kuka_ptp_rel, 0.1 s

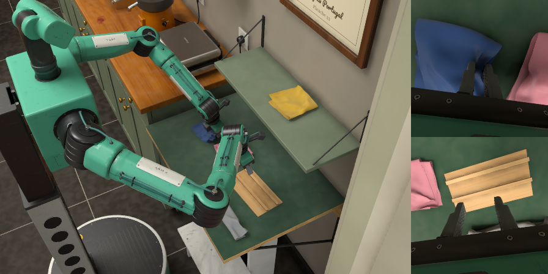R joints 68 51 -89 102 61 -70 57, 609 -273 139, 25 0 -97, 0 -100 0, 47. L joints 77 8 -120 71 68 -61 83, 646 46 17, 23 16 -96, 12 -98 -13, 14. Torso joints 764. Base. Camera 24 -1251 1504, 28 63 -72, 89 -45 -5

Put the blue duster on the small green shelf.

L: PTP_REL {A1 0.04, A2 0.28, A3 -0.02, A4 0.25, A5 -0.09, A6 0.06, A7 -0.01}
L: GRIP(7.6)
